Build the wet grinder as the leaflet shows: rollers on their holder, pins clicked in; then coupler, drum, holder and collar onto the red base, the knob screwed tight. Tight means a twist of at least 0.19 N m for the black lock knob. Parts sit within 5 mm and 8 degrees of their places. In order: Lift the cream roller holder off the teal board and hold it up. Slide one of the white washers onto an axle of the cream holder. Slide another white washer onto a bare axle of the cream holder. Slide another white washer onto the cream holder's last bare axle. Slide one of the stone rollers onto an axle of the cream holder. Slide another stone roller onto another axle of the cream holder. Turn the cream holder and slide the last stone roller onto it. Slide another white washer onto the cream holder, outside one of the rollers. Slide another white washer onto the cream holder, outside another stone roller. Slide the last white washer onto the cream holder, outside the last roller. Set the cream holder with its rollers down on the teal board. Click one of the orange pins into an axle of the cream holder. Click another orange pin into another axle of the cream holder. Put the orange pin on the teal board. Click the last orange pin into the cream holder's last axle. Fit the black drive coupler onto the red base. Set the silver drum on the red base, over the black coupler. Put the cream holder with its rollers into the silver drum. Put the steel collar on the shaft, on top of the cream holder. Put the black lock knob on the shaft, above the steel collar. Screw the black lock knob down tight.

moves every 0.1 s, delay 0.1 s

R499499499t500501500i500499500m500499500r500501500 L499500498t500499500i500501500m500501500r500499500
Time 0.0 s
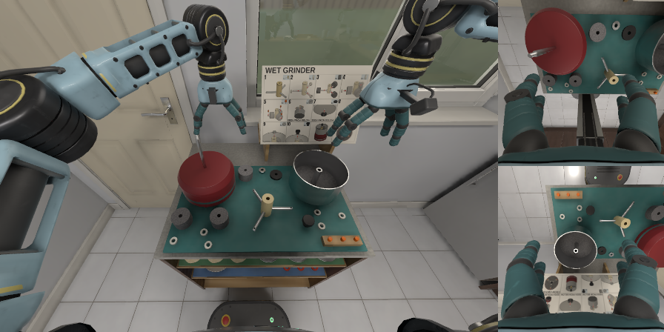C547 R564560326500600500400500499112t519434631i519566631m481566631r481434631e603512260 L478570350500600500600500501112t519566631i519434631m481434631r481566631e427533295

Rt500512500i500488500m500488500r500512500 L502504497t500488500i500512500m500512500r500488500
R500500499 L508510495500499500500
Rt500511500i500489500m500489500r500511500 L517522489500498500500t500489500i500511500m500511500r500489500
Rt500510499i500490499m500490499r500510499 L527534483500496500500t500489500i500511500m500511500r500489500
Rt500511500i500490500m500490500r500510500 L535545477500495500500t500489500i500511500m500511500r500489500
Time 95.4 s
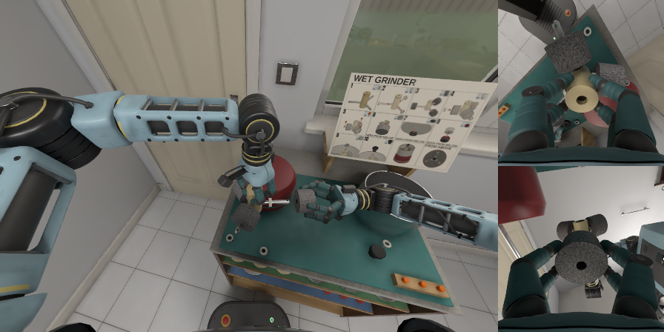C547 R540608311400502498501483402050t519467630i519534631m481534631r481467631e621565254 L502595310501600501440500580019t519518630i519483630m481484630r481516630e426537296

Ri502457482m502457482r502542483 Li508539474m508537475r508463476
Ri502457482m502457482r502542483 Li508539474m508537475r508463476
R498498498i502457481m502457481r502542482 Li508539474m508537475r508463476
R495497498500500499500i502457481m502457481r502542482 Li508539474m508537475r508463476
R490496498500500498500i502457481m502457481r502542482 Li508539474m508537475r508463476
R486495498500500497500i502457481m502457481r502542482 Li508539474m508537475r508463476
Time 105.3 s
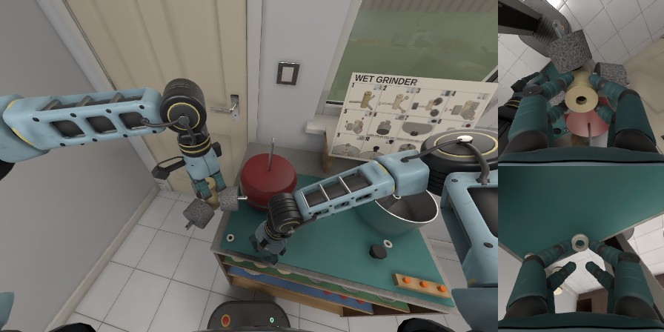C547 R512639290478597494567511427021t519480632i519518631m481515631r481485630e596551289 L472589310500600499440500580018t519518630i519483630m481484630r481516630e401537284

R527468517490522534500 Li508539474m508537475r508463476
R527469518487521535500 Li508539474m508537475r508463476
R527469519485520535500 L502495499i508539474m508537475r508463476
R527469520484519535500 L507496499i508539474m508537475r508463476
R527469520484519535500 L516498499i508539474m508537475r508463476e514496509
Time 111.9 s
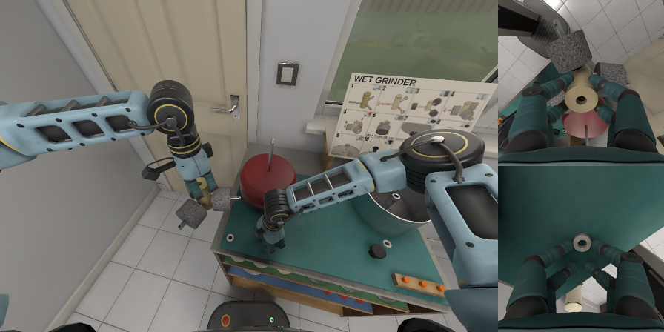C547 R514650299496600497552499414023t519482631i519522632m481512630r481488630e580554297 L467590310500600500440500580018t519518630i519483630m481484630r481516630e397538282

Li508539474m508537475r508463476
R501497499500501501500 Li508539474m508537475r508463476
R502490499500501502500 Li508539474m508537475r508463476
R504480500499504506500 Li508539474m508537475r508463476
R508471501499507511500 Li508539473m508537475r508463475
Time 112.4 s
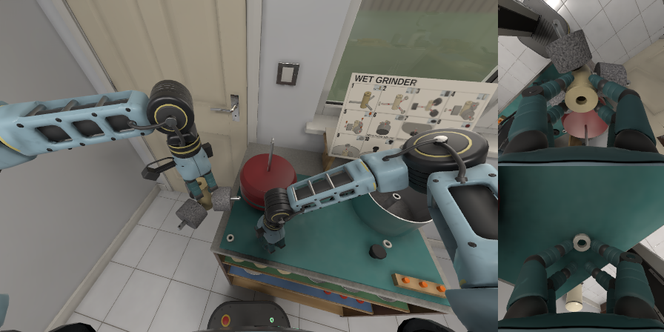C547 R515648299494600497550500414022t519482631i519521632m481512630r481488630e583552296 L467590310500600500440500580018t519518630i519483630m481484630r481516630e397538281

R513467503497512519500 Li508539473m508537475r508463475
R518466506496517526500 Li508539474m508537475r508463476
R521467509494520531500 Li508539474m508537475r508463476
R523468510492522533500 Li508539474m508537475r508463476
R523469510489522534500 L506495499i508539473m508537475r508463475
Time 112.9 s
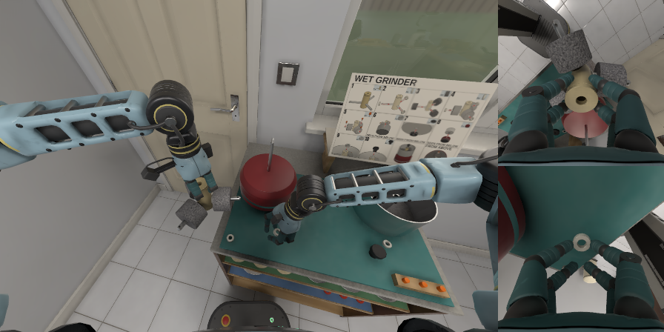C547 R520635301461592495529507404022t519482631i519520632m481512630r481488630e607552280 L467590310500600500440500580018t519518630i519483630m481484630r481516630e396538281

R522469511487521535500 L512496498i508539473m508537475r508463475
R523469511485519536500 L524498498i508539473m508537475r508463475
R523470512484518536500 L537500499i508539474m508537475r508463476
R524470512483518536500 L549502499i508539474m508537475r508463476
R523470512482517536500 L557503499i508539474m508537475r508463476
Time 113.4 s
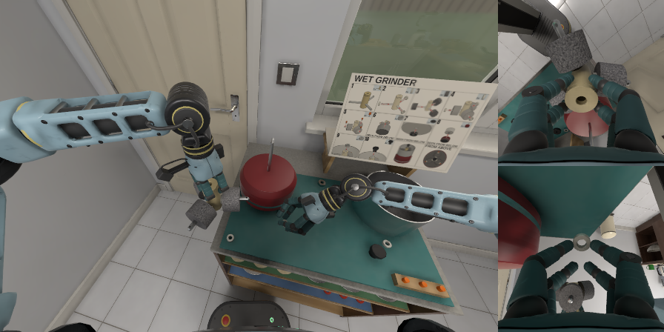C547 R528622306422562494502493400022t519482631i519520632m481512630r481488630e621559259 L478591311500600500440500580018t519518630i519483630m481484630r481516630e405537287

R523469512481515537500 L559503498i508539473m508537475r508463475e552496523
R522469512479512537500 L558503498i508539473m508537475r508463475e554498520
R521469512479510536500 L550502497i508539473m508537475r508463475e546497514
R519470512479508535500 L538500497i508539474m508537475r508463476e537500510
R516474510482506531500 L524498498i508539474m508537475r508463476e523499505
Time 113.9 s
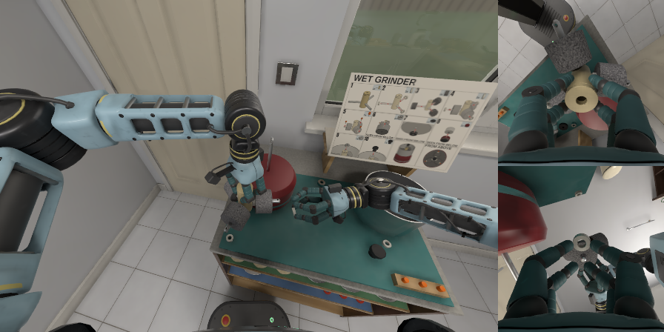C547 R535610311402518497496463407022t519482631i519520632m481512630r481488630e622563253 L499594310499600500440500580018t519518630i519483630m481484630r481516630e424537295

R511480507486504525500 Li508539473m508537475r508463475e511499502
R507487504491503516500 Li508539473m508537475r508463475
R503492501495502509500 L500495498i508539473m508537475r508463475
Li508539473m508537475r508463475
Li508539473m508537475r508463475
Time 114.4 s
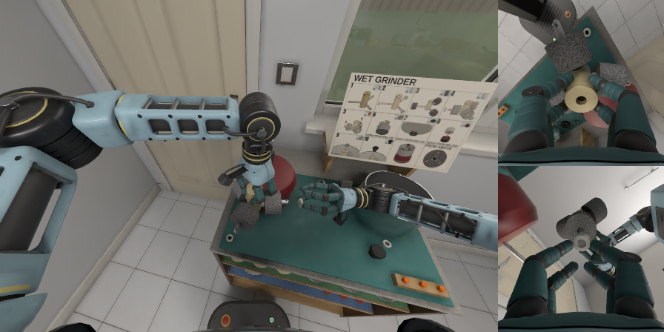C547 R539604313400496501502451413022t519482631i519520632m481512630r481488630e621565254 L502595311500600500440500580018t519518630i519483630m481484630r481516630e427537296

Li508539473m508537475r508463475
R499499499 Li508539473m508537475r508463475
Li508539473m508537475r508463475
Li508539473m508537475r508463475
L497494498i508539473m508537475r508463475
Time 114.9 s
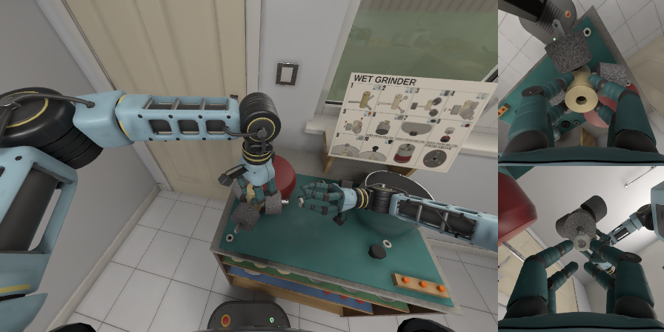C547 R539604313400495501502450413022t519482631i519520632m481512630r481488630e621565254 L502595310500600500440500580018t519518630i519483630m481484630r481516630e427537296

L496494498i508539473m508537475r508463475
Li508539473m508537475r508463475
Li508539473m508537475r508463475
Li508539473m508537475r508463475
Li508539473m508537475r508463475
Li508539473m508537475r508463475
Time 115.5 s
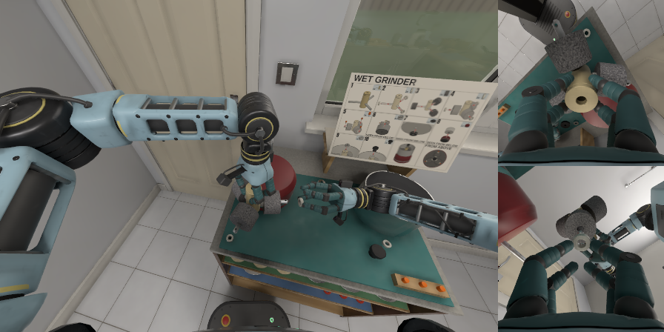C547 R539604313400495501502450413022t519482631i519520632m481512630r481488630e621565254 L501595311500600500440500580018t519518630i519483630m481484630r481516630e426537296

Li508539473m508537475r508463475
R495499498500500499500 Li508539473m508537475r508463475
R489498499500501498500 Li508539473m508537475r508463475
R482498499501502497500 Li508539473m508537475r508463475
R478498499501502497500 Li508539473m508537475r508463475
R478498498500502497500 Li508539473m508537475r508463475
R480499498500501498500 Li508539473m508537475r508463475
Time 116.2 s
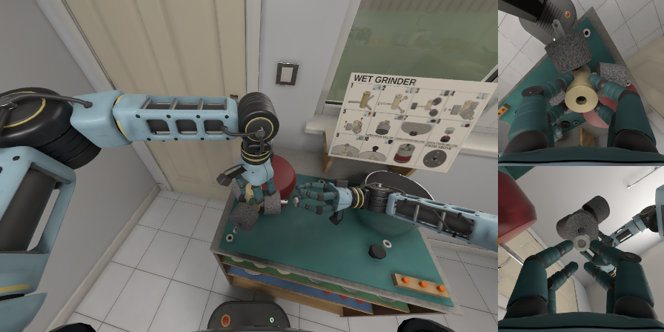C547 R534604314400497502499451413019t519483631i519519631m481512630r481488630e621565255 L501595311500600500440500580018t519518630i519483630m481484630r481516630e426537296

R481499498i500498500m500504501r500496501 Li508539473m508537475r508463475
R480499498 Li508539473m508537475r508463475
R483499498 Li508539473m508537475r508463475
Rr500498500 Li508539473m508537475r508463475
Li508539473m508537475r508463475
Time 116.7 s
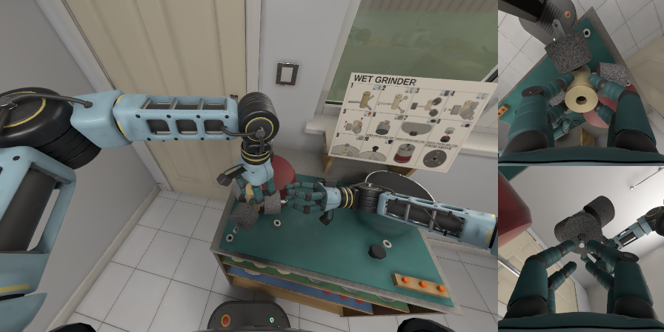C547 R526604314400499503498451413016t519484631i519516631m481515631r481485631e620566257 L501595310500600500440500580018t519518630i519483630m481484630r481516630e426537296

Li508539473m508537475r508463475
Li508539473m508537475r508463475
R499499498502500498500t500492500i500508500m500508500r500492500 L495494498i508539473m508537475r508463475
R500500499504499495500 L487493498i508539473m508537475r508463475
R499501498509497489500i500507500 L474490498i508539473m508537475r508463475
R497503498515496481500r500497500 L458487498i508539473m508537475r508463475
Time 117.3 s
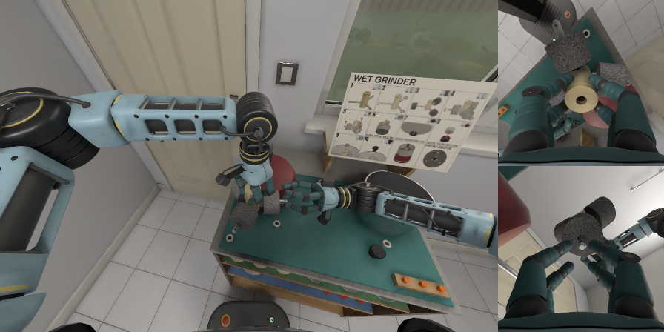C547 R526604314400500503497452412025t519479631i519520631m481520631r481479631e620566257 L500595310500600500440500580018t519518630i519483630m481484630r481516630e425537295

R496504497520494474500 L445485498i508539473m508537475r508463475
R495504496524493470500 L437484497i508539473m508537475r508463475
R495504496525490468500 L440485497i508539473m508537475r508463475
R495505497525488467500 L451487497i508539473m508537475r508463475
R495505498524485467500 L466489498i508539473m508537475r508463475
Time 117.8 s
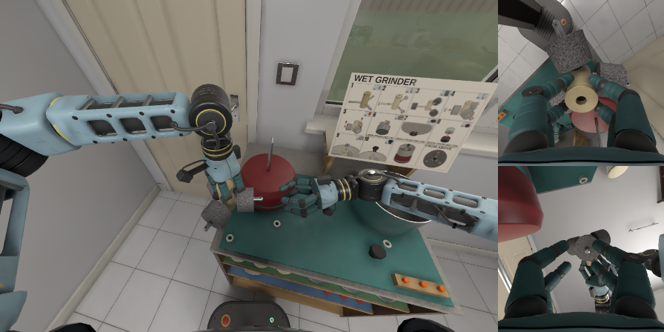C547 R525607313405533499494478403031t519476631i519524631m481523631r481477631e621561257 L481591310501600500440500580018t519518630i519483630m481484630r481516630e407537288

R496505499523482467500 Li508539473m508537475r508463475
R496505499522480467500e486477529 Li508539473m508537475r508463475e496500497
R496506498521479466500 Li508539473m508537475r508463475
R495506498520479466500 L499495498i508539473m508537475r508463475
R494506497518477467500 Li508539473m508537475r508463475
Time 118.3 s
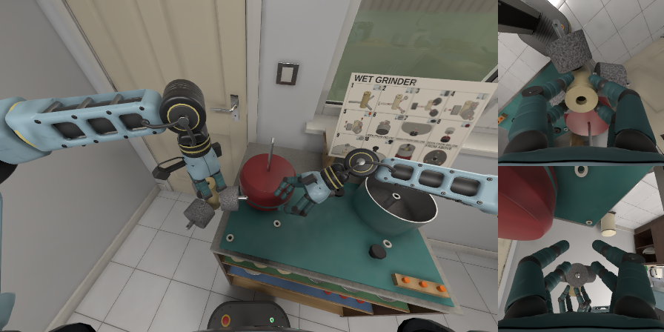C547 R524610312430572495516508402031t519476631i519524631m481523631r481477631e618553265 L472590310500600500440500580018t519518630i519483630m481484630r481516630e400538284

R494506497515475467500 Li508539473m508537475r508463475
R494506497512474467500 Li508539473m508537475r508463475
R494508497509474468500 Li508539473m508537475r508463475
R494512498507475471500 Li508539473m508537475r508463475
R495520497506478476500 Li508539473m508537475r508463475
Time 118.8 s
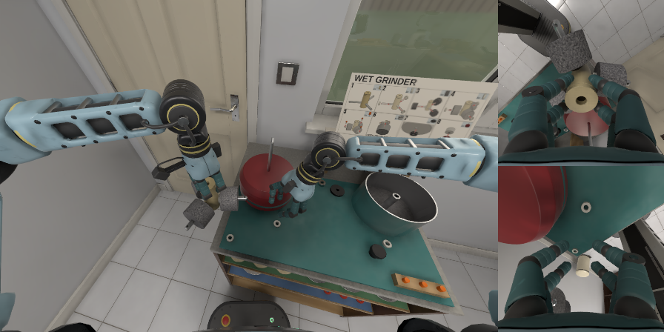C547 R522614311475597494557510418031t519476631i519524631m481523631r481477631e601542283 L472590310500600500440500580018t519518630i519483630m481484630r481516630e400538284

R497531497504484482500e463498526 Li508539473m508537475r508463475
R499541497503490489500e471506520 Li508539473m508537475r508463475
R500548498e481516515 Li508539473m508537475r508463475
R501547498e487519511 Li508539473m508537475r508463475
R501539498 Li508539473m508537475r508463475
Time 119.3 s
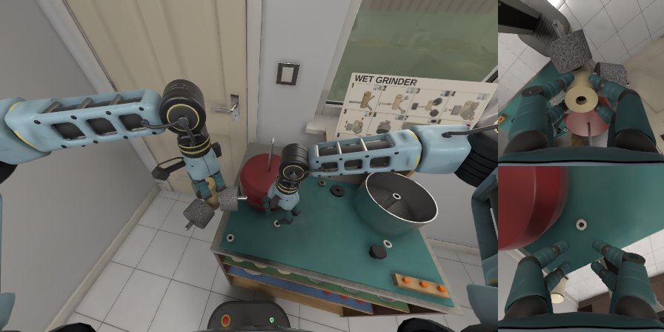C547 R522627311496600496571500430031t519476631i519524631m481523631r481477631e591542291 L472590310500600500440500580018t519518630i519483630m481484630r481516630e401538284

R501527498 Li508539473m508537475r508463475
Li508539473m508537475r508463475
Li508539473m508537475r508463475
R500501498 Li508539473m508537475r508463475
Li508539473m508537475r508463475
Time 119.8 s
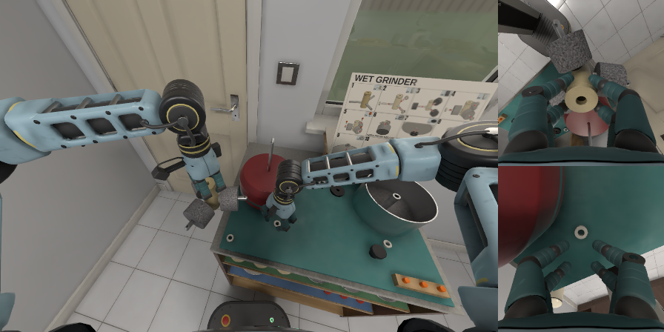C547 R522638311496600496572500430031t519476631i519524631m481523631r481477631e589547293 L472590310500600500440500580018t519518630i519483630m481484630r481516630e400538284

Li508539473m508537475r508463475
Li508539473m508537475r508463475
Li508539473m508537475r508463475
L502494498t498475487i508539473m508537475r508463475
Li508539473m508537475r508463475
L502494498i508539473m508537475r508463475
L502495498i508539473m508537475r508463475
Li508539473m508537475r508463475
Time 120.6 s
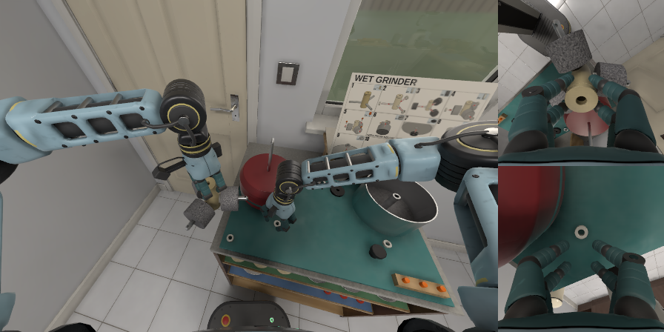C547 R522638311496600496572500430031t519476631i519524631m481523631r481477631e589547293 L473590310500600500440500580018t519518630i519483630m481484630r481516630e401538284

Li508539473m508537475r508463475
Li508539473m508537475r508463475
R501500498 Li508539473m508537475r508463475
R501507498 Li508539473m508537475r508463475
R501517498 Li508539473m508537475r508463475
R501526498 Li508539473m508537475r508463475
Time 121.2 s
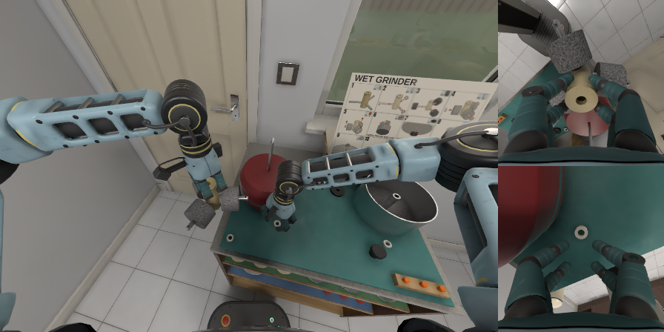C547 R522638311496600496572500430031t519476631i519524631m481523631r481477631e589548293 L473590310500600500440500580018t519518630i519483630m481484630r481516630e401538285

R501532498500500499500 Li508539473m508537475r508463475
R501528497 Li508539473m508537475r508463475
R500521497 Li508539473m508537475r508463475
R500511498 Li508539473m508537475r508463475
Li508539473m508537475r508463475
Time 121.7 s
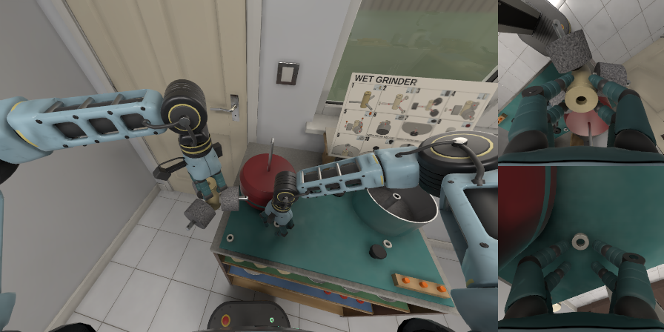C547 R522650311497600496572499430031t519476631i519524631m481523631r481477631e585554295 L473590310500600500440500580018t519518630i519483630m481484630r481516630e401538284

Li508539473m508537475r508463475
R501500498t500504500i500495500m500495500r500505500 Li508539473m508537475r508463475
Li508539473m508537475r508463475
Rr500505500 Li508539473m508537475r508463475
Rt500504500i500495500m500495500r500505500 Li508539473m508537475r508463475
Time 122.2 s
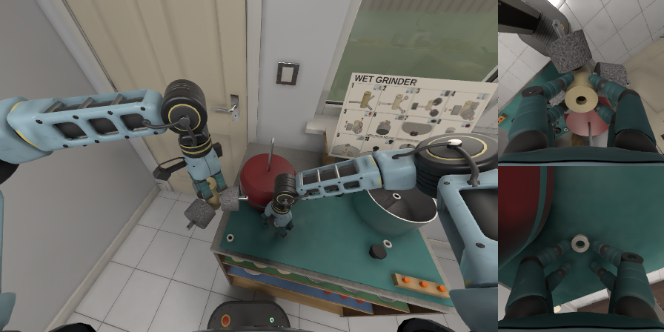C547 R522650311497600496572499430026t519479631i519522631m481520631r481480631e586554295 L473590310500600500440500580018t519518630i519483630m481484630r481516630e401538285

Rt500504500i500495500 Li508539473m508537475r508463475
Rt500501500i500496499m500497499r500503499 Li508539473m508537475r508463475
Rt500501500i500496499 Li508539473m508537475r508463475
R500500499500500501500t500502499i500494498m500498499r500503499 Li508539473m508537475r508463475
Li508539473m508537475r508463475
R500500499i500495499 Li508539473m508537475r508463475
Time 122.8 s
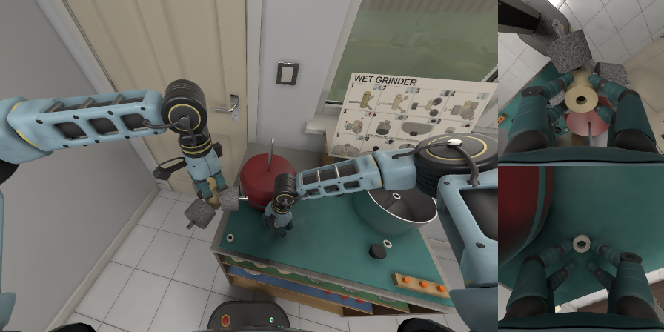C547 R522650311497600496572499430022t519482631i519520631m481515630r481485630e586554295 L473590310500600500440500580018t519518630i519483630m481484630r481516630e401538285

Rm500499500 Li508539473m508537475r508463475
Li508539473m508537475r508463475
Li508539473m508537475r508463475
R500497499 Li508539473m508537475r508463475
R500491498 Li508539473m508537475r508463475
R501480498 Li508539473m508537475r508463475
R501467498 Li508539473m508537475r508463475
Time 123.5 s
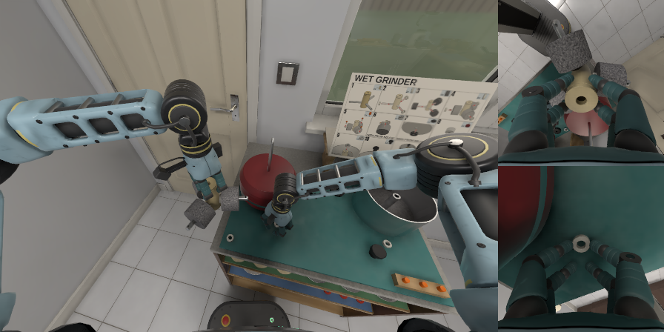C547 R522650311497600496572500430022t519482631i519520631m481514630r481487630e586554294 L473590310500600500440500580018t519518630i519483630m481484630r481516630e401538284

R501457498 Li508539473m508537475r508463475
R501451498500501502500 Li508539473m508537475r508463475
R503452498499504506500e520479486 Li508539473m508537475r508463475
R506457499497508512500 Li508539473m508537475r508463475
R510464499496513519500 Li508539473m508537475r508463475
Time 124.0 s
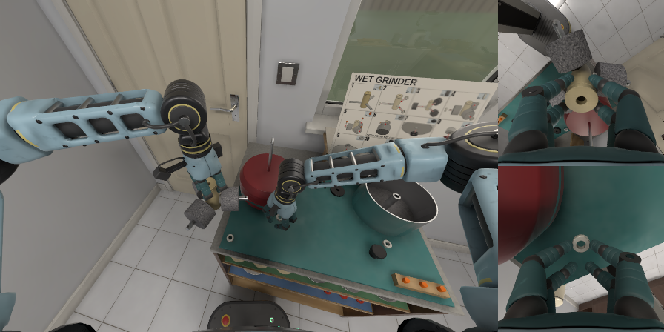C547 R522634311494600497571502429022t519481631i519519631m481514630r481487630e591546291 L473590310500600500440500580018t519518630i519483630m481484630r481516630e401538284

R513472499494518526500 Li508539473m508537475r508463475
R516477499493521531500 Li508539473m508537475r508463475
R516480499491521533500 Li508539473m508537475r508463475
R516481500489521534500 Li508539473m508537475r508463475
R516482500487520534500 Li508539473m508537475r508463475
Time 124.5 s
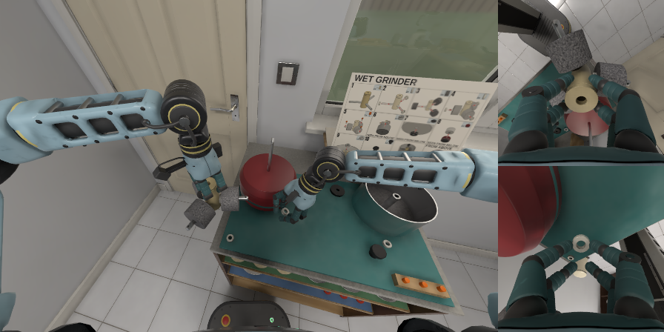C547 R526622311460592494550516415022t519481631i519519631m481514630r481487630e610549276 L473590310500600500440500580018t519518630i519483630m481484630r481516630e401538284

R516483501485519534500 L502495499i508539473m508537475r508463475
R516483501484518535500 L508496499i508539473m508537475r508463475
R516483501483517535500 L518498498i508539473m508537475r508463475
R516483500482516535500 L530500498i508539473m508537475r508463475e524496514
R516483501481515535500 L540501498i508539473m508537475r508463475e534496518
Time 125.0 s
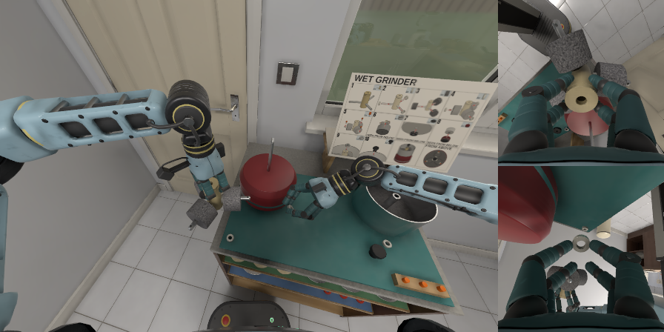C547 R531614311419558493516511402022t519481631i519519631m481514630r481487630e622558256 L476590310500600500440500580018t519518630i519483630m481484630r481516630e405538287

R516483501480512535500 L547502498i508539473m508537475r508463475e540495519
R515484501479510534500 L549503498i508539473m508537475r508463475e544496518
R514484501479508534500 L549503498i508539473m508537475r508463475e545498516
R511486501481507530500 L544502498i508539473m508537475r508463475e541501513
R509489500485505524500 L534500498i508539473m508537475r508463475e533501509
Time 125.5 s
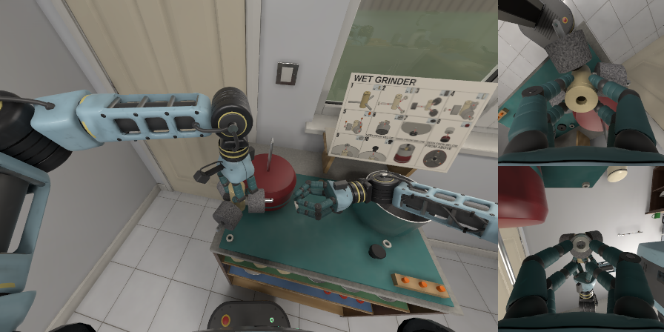C547 R536607312401514496502485401022t519481631i519519631m481514630r481487630e622563253 L494593310499600500440500580018t519518630i519483630m481484630r481516630e421537294

R505492500490503517500 L523499498i508539473m508537475r508463475e522501505
R502495499 L512497497501500499500i508539473m508537475r508463475e512499502
R500497499498501505500 Li508539473m508537475r508463475e505500501
L500494498i508539473m508537475r508463475
Li508539473m508537475r508463475
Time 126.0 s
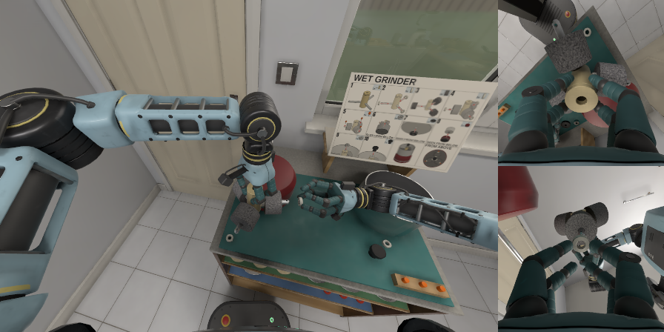C547 R538604312400495499502474403022t519481631i519519631m481514630r481487630e621564254 L502595310500600500440500580018t519518630i519483630m481484630r481516630e427537296

Li508539473m508537475r508463475
Li508539473m508537475r508463475
R499499498 Li508539473m508537475r508463475
R498499498 L498495498i508539473m508537475r508463475
R497499497 L497495499i508539473m508537475r508463475
Li508539473m508537475r508463475
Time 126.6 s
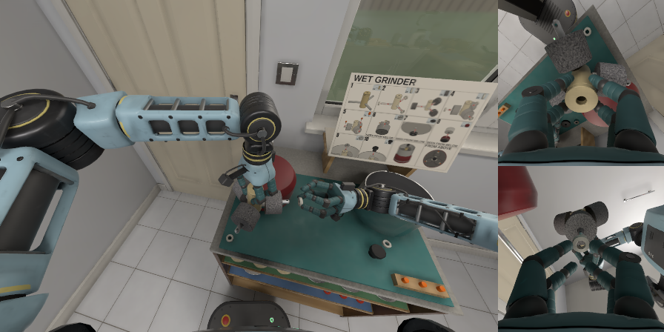C547 R538604312400494499502474403022t519481631i519519631m481514630r481487630e621565254 L502595310500600500440500580018t519518630i519483630m481484630r481516630e427538296

Li508539473m508537475r508463475
Li508539473m508537475r508463475
Li508539473m508537475r508463475
Li508539473m508537475r508463475
R498498498 Li508539473m508537475r508463475
R494498499500500499500 Li508539473m508537475r508463475
R489498499 Li508539473m508537475r508463475
R483498499 Li508539473m508537475r508463475
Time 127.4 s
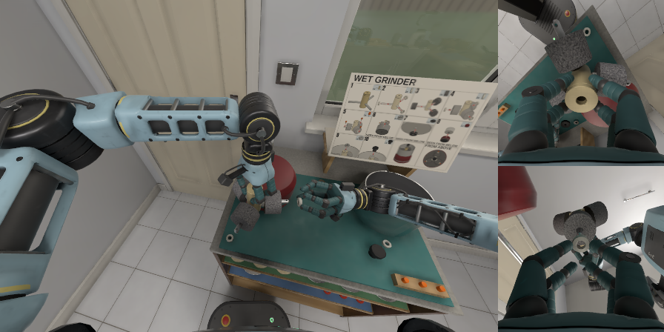C547 R538604312400495499502474403022t519481631i519519631m481514630r481487630e621565254 L502595311500600500440500580018t519518630i519483630m481484630r481516630e427538296

R480498499500501499500 Li508539473m508537475r508463475
R481499499 Li508539473m508537475r508463475
R483499498 Li508539473m508537475r508463475
R482499498 Li508539473m508537475r508463475
R480499498 Li508539473m508537475r508463475
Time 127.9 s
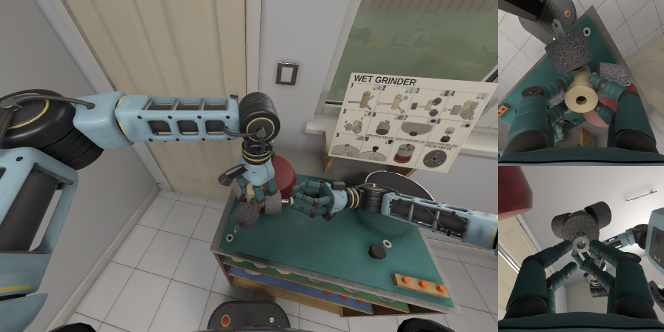C547 R531604312400496500501474403022t519481631i519519631m481514630r481487630e620566257 L502595311500600500440500580018t519518630i519483630m481484630r481516630e427538296

R481499498 Li508539473m508537475r508463475
R485499498 Li508539473m508537475r508463475
R490499498 Li508539473m508537475r508463475
Li508539473m508537475r508463475
Li508539473m508537475r508463475
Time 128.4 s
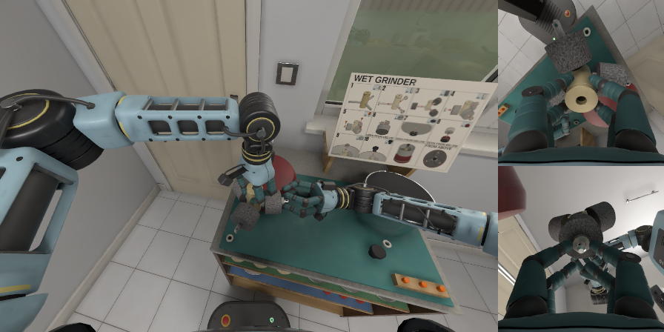C547 R525604312400496500501474403022t519481631i519519631m481514630r481487630e619567259 L502595311500600500440500580018t519518630i519483630m481484630r481516630e427538296

Li508539473m508537475r508463475
Li508539473m508537475r508463475
Li508539473m508537475r508463475
Rt500501500i500498499 Li508539473m508537475r508463475
Rt500501500i500499500 Li508539473m508537475r508463475
Rt500498500i500502500m500502500r500498500 Li508539473m508537475r508463475
Rt500496500i500504500m500504500r500496500 Li508539473m508537475r508463475
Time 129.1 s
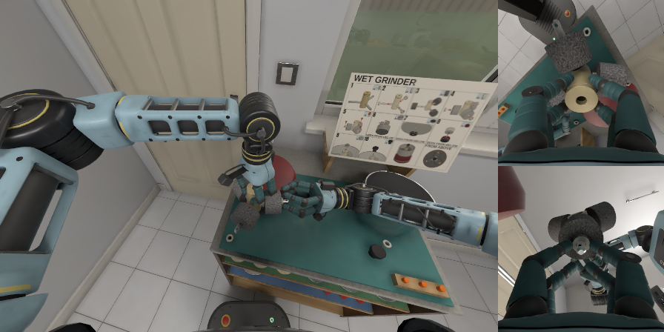C547 R524604312400496500501474403023t519481631i519520631m481514630r481486630e619567259 L502595311500600500440500580018t519518630i519483630m481484630r481516630e427538296

Rt500496500i500505500m500505500r500495500 Li508539473m508537475r508463475
Ri500503500m500506500r500493500 Li508539473m508537475r508463475
Rm500505501r500494501 Li508539473m508537475r508463475
Rm500504501r500495501 Li508539473m508537475r508463475
Rm500503501 Li508539473m508537475r508463475
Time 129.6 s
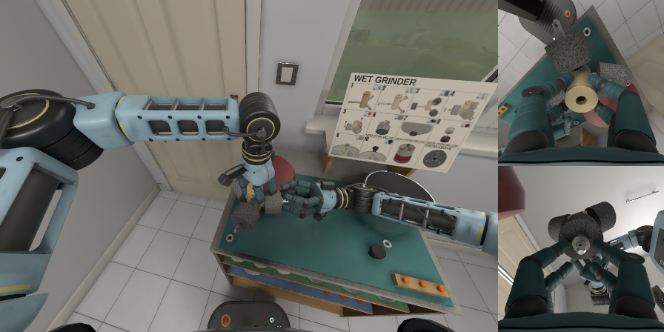C547 R524604312400496500501474403031t519477631i519524631m481521631r481478631e619567259 L502595311500600500440500580018t519518630i519483630m481484630r481516630e427538296

Li508539473m508537475r508463475
Li508539473m508537475r508463475
R500499498m500501500r500499500 Li508539473m508537475r508463475
R504499498 Li508539473m508537475r508463475
R514499498501500499500 Li508539473m508537475r508463475
R521500498501499497500 L497494498500502500500i508539473m508537475r508463475
R522502497503499494500 L492494498500506500500i508539473m508537475r508463475
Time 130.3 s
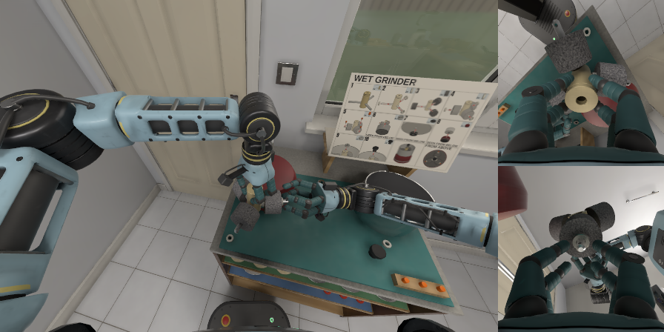C547 R528604312400497500501474403031t519477631i519524631m481523631r481477631e620566257 L502595311500600500440500580018t519518630i519483630m481484630r481516630e427538296

R515506495505498489500 L483493498500514500500i508539473m508537475r508463475
R498509493508498484500 L471493498500524500500i508539473m508537475r508463475
R483511492510497479500e500489504 L460492498500532500500i508539473m508537475r508463475
R472513491512497477500 L453492498500538500500i508539473m508537475r508463475e459504487
R468514491512496475500 L449491498500542500500i508539473m508537475r508463475e458504484
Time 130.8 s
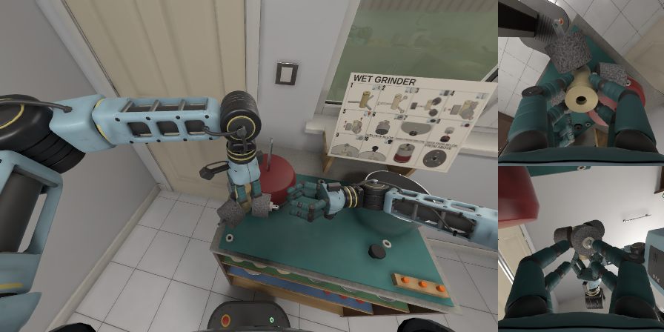C547 R527608310402518498500484401031t519477631i519524631m481523631r481477631e621562256 L491594311500600500469500595018t519518630i519483630m481484630r481516630e416539293

R467514491512496475500 L449491497500543500500i508539473m508537475r508463475e457505481
R467514491512495475500 L449491497500544501500i508539473m508537475r508463475e457505478
R466513491512494476500 L448491497500544501500i508539473m508537475r508463475e459507476
R466513491511493476500 L448491498500544501500i508539473m508537475r508463475e459507473
R466513492511492476500 L448491498500544501500i508539473m508537475r508463475e461507471
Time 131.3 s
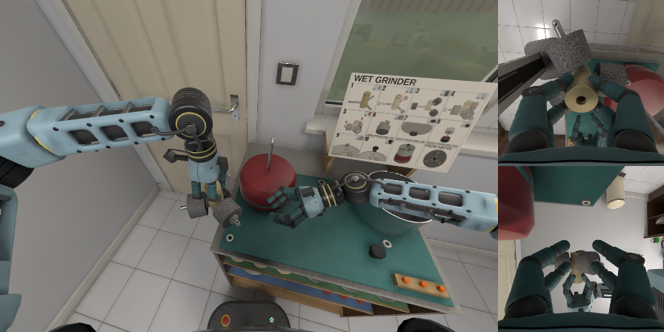C547 R514615307414550496505500400031t519477631i519524631m481523631r481477631e617557266 L471593310501600500529500596018t519518630i519483630m481484630r481516630e398542284

R466514492510492475500 L448491498500544501500i508539473m508537475r508463475e463507469
R467514491510492475500e453457551 L448491497500544501500i508539473m508537475r508463475e466508467
R468515491510492475500e445457549 L448491497500544500500i508539473m508537475r508463475e469508465
R468515491510491475500e437461544 L449491497500544500500i508539473m508537475r508463475e471507466
R467515491509491475500e428462540 L450491497500544501500i508539473m508537475r508463475e474507466
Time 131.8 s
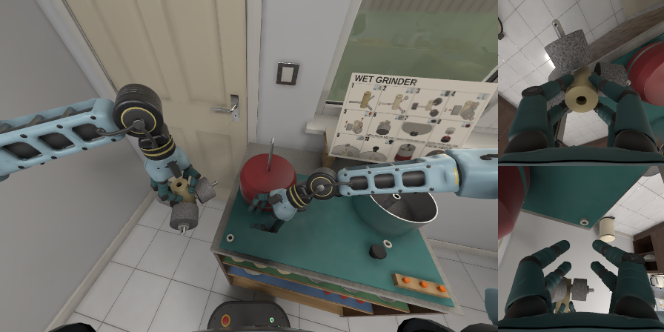C547 R502622304436577495519509402031t519477631i519524631m481523631r481477631e600541285 L450591310501600500579499562018t519518630i519483630m481484630r481516630e385546271

R467515491508490476500 L452491497501542501500i508539473m508537475r508463475e478507467
R467515491508490476500 L457492498501538501500i508539473m508537475r508463475e482505470
R467515490506489476500 L466492498500530500500i508539473m508537475r508463475
R467515490505488476500 L477493498500522500500i508539473m508537475r508463475
R467515490504488476500 L488493498i508539473m508537475r508463475
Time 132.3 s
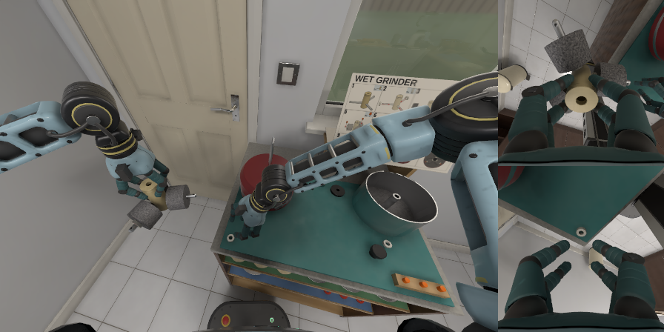C547 R489629301466594496536509407031t519477631i519524631m481523631r481477631e569531296 L434590310501600500599499517018t519518630i519483630m481484630r481516630e378548259

R468516490504488477500 Li508539473m508537475r508463475
R471517491504490479500 Li508539473m508537475r508463475
R477517492503491484500 Li508539473m508537475r508463475
R485515493502494489500 Li508539473m508537475r508463475
R492511495 Li508539473m508537475r508463475
